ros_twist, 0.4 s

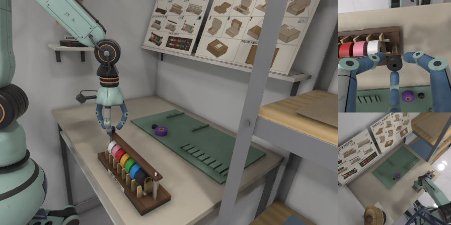R 248 -116 121, 0 0 -100, 57 82 0, 37, tips 0 -27 147, 23 13 146, -23 13 147. Base. Camera -11 -727 450, 60 71 -37, 78 -62 8

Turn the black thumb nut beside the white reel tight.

twist: {linear: {x: 0.002, y: -0.002, z: -0.003}, angular: {x: -0.01, y: 0.02, z: 2.25}}
gripper: {position: 0.027}
thumb: {thumb_x: 0.000, thumb_y: 0.012, thumb_z: 0.000}
index: {index_x: -0.010, index_y: -0.005, index_z: 0.000}
middle: {middle_x: 0.012, middle_y: -0.008, middle_z: 0.000}
cmd_vel: {linear: {x: 0.000, y: 0.000}, angular: {z: 0.000}}
